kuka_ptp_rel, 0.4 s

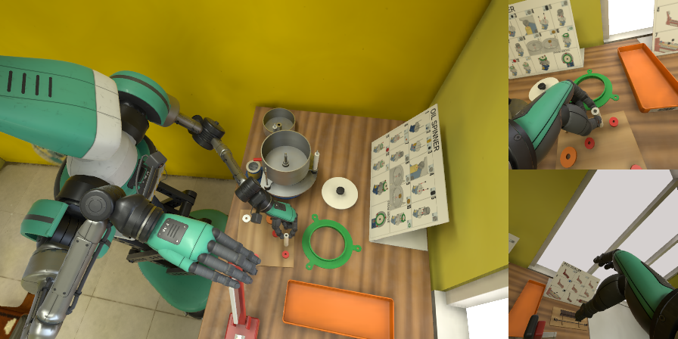R joints 133 63 -80 123 -113 93 -116, 452 -219 571, 49 -9 -87, 85 -15 50, 96, tips 15 -12 123, 21 106 124, 4 106 125, -13 107 122, -28 104 102. L joints 32 18 -45 104 7 -74 75, 523 -10 103, 12 -41 -90, -96 -29 0, 2, tips 15 -34 124, 16 -59 125, 7 -44 71, -10 -40 62, -21 -40 56. Torso joints 289. Base. Camera 574 -343 1129, -18 47 -86, 97 22 -8

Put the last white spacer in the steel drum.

L: PTP_REL {A1 1.49, A2 -0.40, A3 1.10, A4 2.00, A5 1.30, A6 -3.45, A7 -0.85}
L: GRIP(0.6)
L: SET_middle({middle_x 0.1, middle_y -0.2, middle_z -3.6})
L: SET_ring({ring_x 0.1, ring_y -0.4, ring_z -2.9})
L: SET_little({little_x -0.1, little_y -0.5, little_z -2.9})
